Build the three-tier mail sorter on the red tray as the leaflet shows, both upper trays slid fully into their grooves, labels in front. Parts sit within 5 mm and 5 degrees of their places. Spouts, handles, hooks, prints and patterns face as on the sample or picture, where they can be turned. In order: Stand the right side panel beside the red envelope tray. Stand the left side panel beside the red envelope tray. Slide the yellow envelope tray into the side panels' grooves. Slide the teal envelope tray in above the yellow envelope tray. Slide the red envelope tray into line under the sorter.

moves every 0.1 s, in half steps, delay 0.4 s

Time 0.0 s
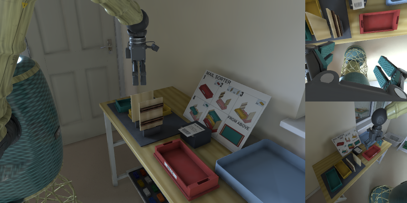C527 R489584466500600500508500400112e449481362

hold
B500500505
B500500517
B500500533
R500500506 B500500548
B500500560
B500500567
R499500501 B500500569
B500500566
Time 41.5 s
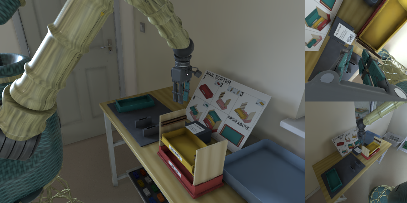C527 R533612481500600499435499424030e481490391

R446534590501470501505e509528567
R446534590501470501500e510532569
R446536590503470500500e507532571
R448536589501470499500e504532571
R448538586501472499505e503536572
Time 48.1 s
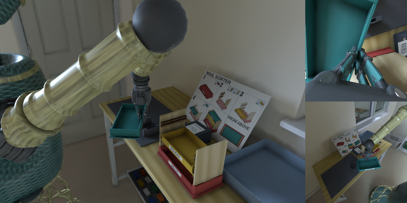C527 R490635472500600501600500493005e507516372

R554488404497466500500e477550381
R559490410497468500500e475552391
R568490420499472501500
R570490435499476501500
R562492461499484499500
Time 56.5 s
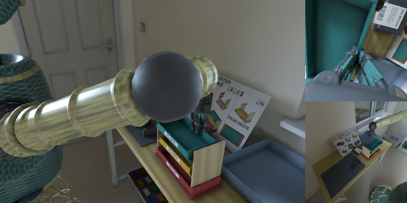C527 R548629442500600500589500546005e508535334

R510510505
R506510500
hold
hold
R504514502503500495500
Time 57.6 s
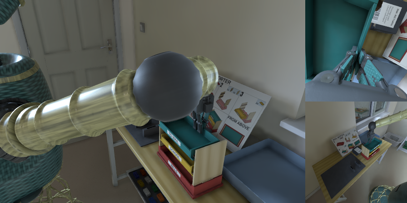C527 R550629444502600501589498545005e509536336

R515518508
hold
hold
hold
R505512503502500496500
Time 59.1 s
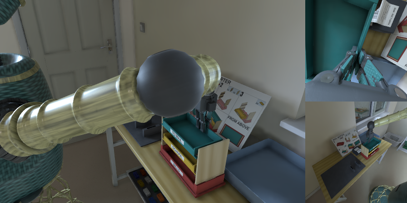C527 R554629446501600500589499545005e510536339

R521508511
R523508511
R523508511e508510506
R521508511e507510505
hold
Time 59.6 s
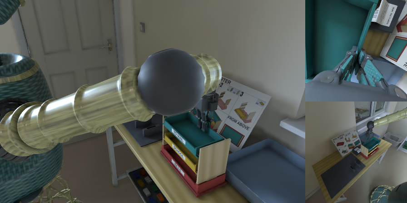C527 R556629447501600500589499545005e511536340

R507508507
hold
hold
R500504503500502500500
R497500503498502504520
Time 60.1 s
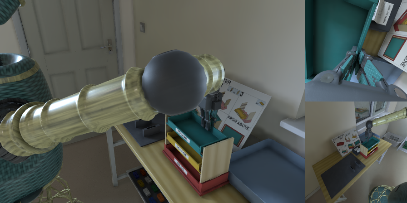C527 R559629449501600500589499546005e512537343

R497498503497502505500
hold
R499500499
hold
hold
R499500501
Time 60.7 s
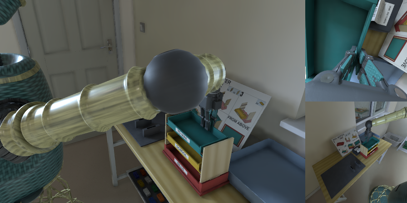C527 R559629449499600499589501546018e513537344

hold
hold
R499480501
R501460501
R512438508500500503500
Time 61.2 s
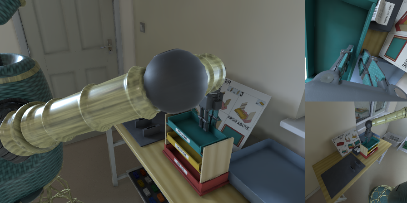C527 R559629449499600499589502545026e513537344

R529434517495498507500e502486530
R552464529492498515500e522504564
R567508537489500521500e537522590
R566550535490500519500e541538592
R551578527492500515500e538550579
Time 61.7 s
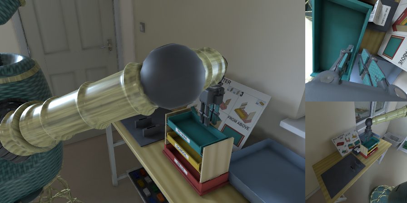C527 R560621449498600499589502545026e511534344

R529592514492500512500e533556559
R514598506492500512500e529556544
R501602504494500511500e525552537
R494602502494500511500e522554534
R492600499494500511500e521556530
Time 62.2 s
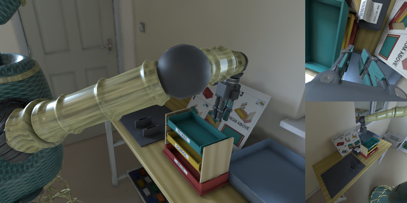C527 R575625457482598491587520545026e520541364

R489598494494500511500e518556524
R480588486497500508500
R468574483498500504500
R464542481
R464516484
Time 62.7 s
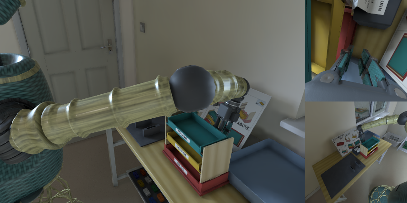C527 R576652458471594485584533543026e526556375

R467502484
R468500485e496494471
R468498485e496496471
R467498484
R467500484
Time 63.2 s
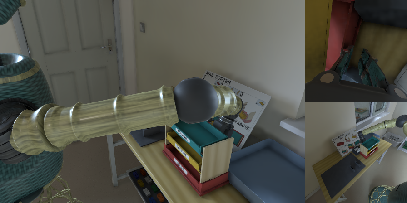C527 R568668454467593483582537543026e528561373

R470500487
R477498489
R483498493
R492498497
hold
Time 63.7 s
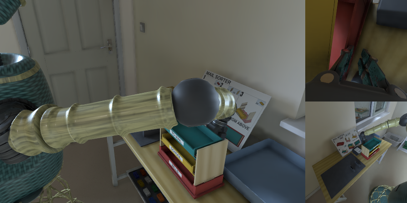C527 R560668449467593483583537543026e527559366

hold
R511488506499500501500
R522472513499498501500
R533448519501498499500e499488514
R537428521503500495506e494478505
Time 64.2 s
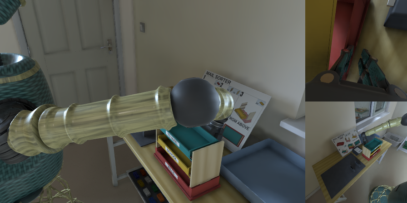C527 R557668448467593483583537543026e526558363

R532412517505500490500e487462498
R525404513505500488519e484456488
R516400512507500483500
R511400509508500482521
R505400503508500482500
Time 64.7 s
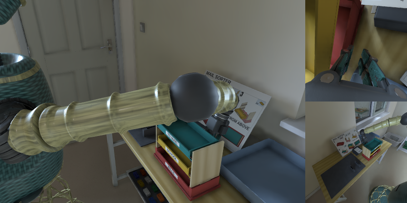C527 R564658451468593483583536543027e525555366

R503398500509500484530e472454463
R500398500509500484500e473460460
R499402499508500482529e471458464
R497412500508500485500e472462471
R497424503506500486514e476468476
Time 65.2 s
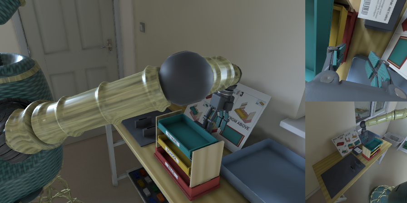C527 R568632454482598490587520545065e519541360

R499446501505500490500
R499468499
R499488499501500499500
R500496500
hold
